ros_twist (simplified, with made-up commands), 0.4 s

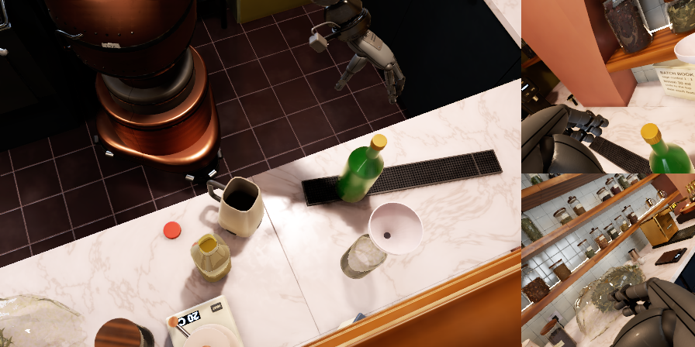R 429 -65 275, 36 93 -8, 93 -36 -3, 81, tips 13 -10 103, 18 89 104, 3 90 105, -11 90 102. L 287 666 338, 30 8 -95, 1 -100 -8, 81, tips 13 11 103, 18 -89 104, 3 -90 105, -10 -90 102. Camera 792 590 1037, -38 -8 -92, -29 96 4

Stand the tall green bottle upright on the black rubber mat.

right_twist: {linear: {x: 0.000, y: 0.000, z: 0.000}, angular: {x: 0.00, y: 0.00, z: 0.00}}
right_gripper: {position: 0.081}
right_thumb: {thumb_x: 0.000, thumb_y: 0.000, thumb_z: 0.000}
right_index: {index_x: 0.000, index_y: 0.000, index_z: 0.000}
right_middle: {middle_x: 0.000, middle_y: 0.000, middle_z: 0.000}
right_ring: {ring_x: 0.000, ring_y: 0.000, ring_z: 0.000}
left_twist: {linear: {x: -0.002, y: -0.002, z: 0.002}, angular: {x: 0.00, y: 0.00, z: 0.00}}
left_gripper: {position: 0.081}
left_thumb: {thumb_x: 0.000, thumb_y: 0.000, thumb_z: 0.000}
left_index: {index_x: 0.000, index_y: 0.000, index_z: 0.000}
left_middle: {middle_x: 0.000, middle_y: 0.000, middle_z: 0.000}
left_ring: {ring_x: 0.000, ring_y: 0.000, ring_z: 0.000}
